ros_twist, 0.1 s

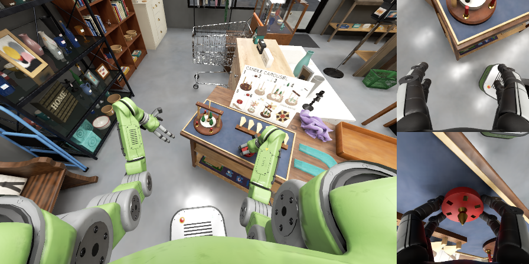R 435 -338 28, 25 3 -97, -11 99 0, 66, tips 19 -41 146, 18 41 146, -18 40 146, -18 -42 146. L 560 142 128, 19 -42 -89, -88 -47 3, 126, tips 18 74 147, 18 -74 147, -18 -74 147, -18 74 147. Base. Camera 105 -7 736, 57 -6 -82, -10 -100 0

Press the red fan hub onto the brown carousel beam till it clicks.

right_twist: {linear: {x: 0.000, y: 0.000, z: 0.000}, angular: {x: 0.00, y: 0.00, z: 0.00}}
right_gripper: {position: 0.050}
right_thumb: {thumb_x: 0.000, thumb_y: 0.024, thumb_z: -0.012}
right_index: {index_x: 0.000, index_y: -0.022, index_z: -0.018}
right_middle: {middle_x: 0.000, middle_y: -0.024, middle_z: -0.017}
right_ring: {ring_x: 0.000, ring_y: 0.026, ring_z: -0.017}
left_twist: {linear: {x: 0.000, y: 0.000, z: 0.000}, angular: {x: 0.00, y: 0.00, z: 0.00}}
left_gripper: {position: 0.126}
left_thumb: {thumb_x: 0.000, thumb_y: 0.000, thumb_z: 0.000}
left_index: {index_x: 0.000, index_y: 0.000, index_z: 0.000}
left_middle: {middle_x: 0.000, middle_y: 0.000, middle_z: 0.000}
left_ring: {ring_x: 0.000, ring_y: 0.000, ring_z: 0.000}
cmd_vel: {linear: {x: 0.000, y: 0.000}, angular: {z: 0.00}}
